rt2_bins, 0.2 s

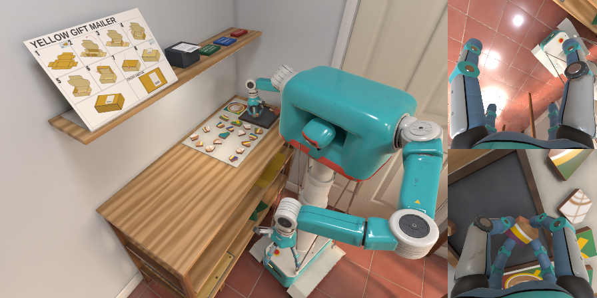R -141 -586 885, -4 15 -99, 63 -76 -14, 33, tips 0 -23 123, 23 0 123, 0 23 123, -22 0 123. L 461 139 952, 0 0 -100, 0 -100 0, 126, tips 0 73 123, 73 0 123, 0 -73 123, -73 0 123. Base. Camera 851 364 1797, -45 -60 -66, -77 63 -5

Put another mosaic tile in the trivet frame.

0 83 117 127 133 133 104 219 128 128 128 128 128 128 128 128 128 128 128 128 128 128 128 128 128 128 0 128 128 128 128 128 128 128 128 128 128 128 128 128 128 128
